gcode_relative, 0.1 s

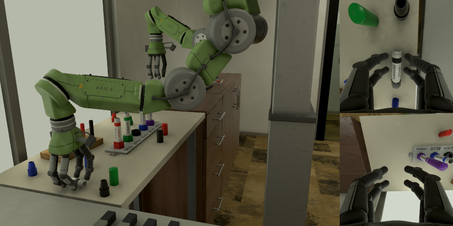R 442 -371 206, 0 0 -100, 0 100 0, 35, tips 18 -26 147, 18 26 146, -18 26 146, -18 -26 146. L 417 314 21, -2 -11 -99, 13 99 -11, 34, tips 18 25 147, 18 -25 147, -18 -25 147, -18 25 146. Base. Camera -81 947 398, 32 -91 -25, -94 -33 -2

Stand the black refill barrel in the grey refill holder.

T1 G91 G1 X0.0 Y0.0 Z0.0 A0.0 B0.0 C0.0 S35.7
T2 G91 G1 X0.0 Y0.2 Z-1.5 A0.0 B0.0 C0.0 S33.8
